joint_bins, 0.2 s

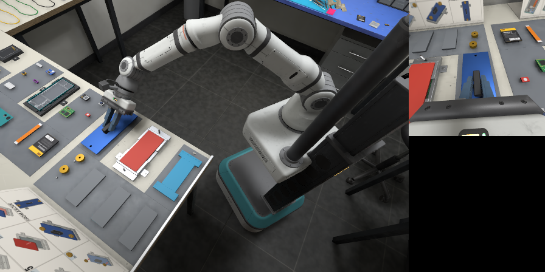R joints -60 52 73 64 46 76, 313 718 31, -36 66 -66, 87 49 0, 19. Torso joints 442. Base. Camera -217 654 700, 44 -30 -85, -46 -88 7

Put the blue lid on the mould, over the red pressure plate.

128 128 128 128 128 128 0 128 128 128 128
